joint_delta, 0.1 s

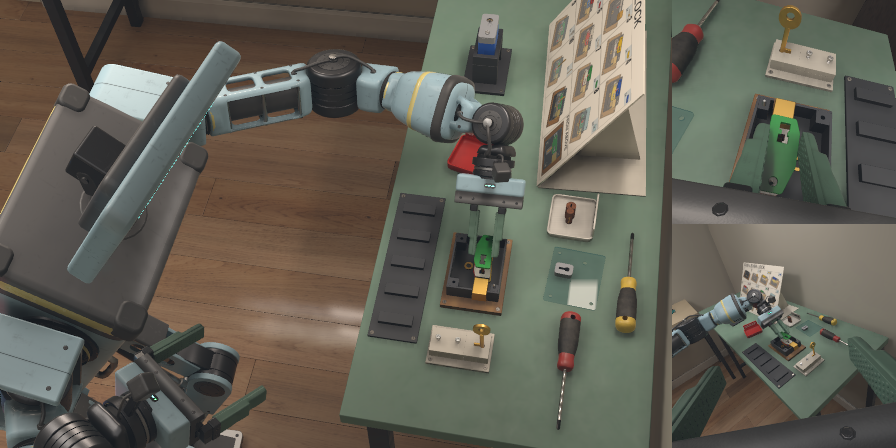R joints 105 63 -5 119 -67 79 9, 403 -263 1255, 54 79 -29, 82 -57 -1, 110. L joints 113 36 -72 58 -56 78 -72, 661 191 911, 2 -76 -64, -100 -1 -1, 27. Torso joints 323. Base. Camera 765 -792 2355, -20 55 -81, 97 22 -9

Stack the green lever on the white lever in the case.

L496501500501498493501473
